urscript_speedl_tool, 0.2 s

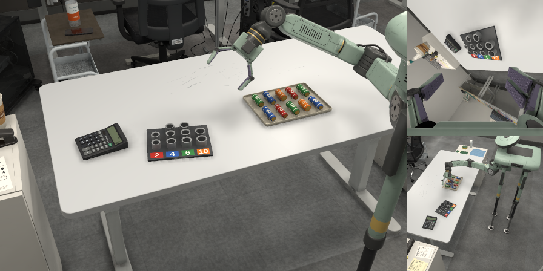R 56 751 1297, -64 64 -42, 77 55 -33, 120. Base. Camera 956, -1 61 80, 100 1 0

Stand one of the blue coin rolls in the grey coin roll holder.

speedl(in_tool([0.088, 0.148, 0.031, -0.87, 0.29, -0.58]), a=5)
rq_move(0)
set_base([0.000, 0.000, 0.00])
